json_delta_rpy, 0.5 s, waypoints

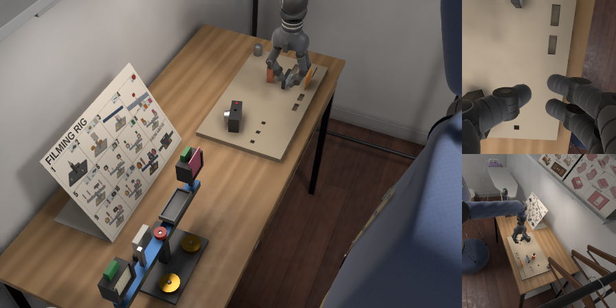R 674 -479 171, -2 0 -100, -96 -27 2, 16, tips 0 -20 177, 15 18 178, -15 19 178. Base. Camera 21 590 1156, 43 -52 -73, -77 -64 0

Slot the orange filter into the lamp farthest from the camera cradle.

{"arm": {"position": {"x": 18.2, "y": -170.1, "z": -52.9}, "rotation": {"roll": 0.0, "pitch": -0.7, "yaw": -0.5}, "thumb": {"thumb_x": 0.0, "thumb_y": -0.3, "thumb_z": 0.0}, "index": {"index_x": 0.0, "index_y": 0.1, "index_z": -0.1}, "middle": {"middle_x": 0.0, "middle_y": 0.1, "middle_z": 0.0}}, "base": {"forward": -0.1, "left": 0.1, "turn_left": 0.0}}
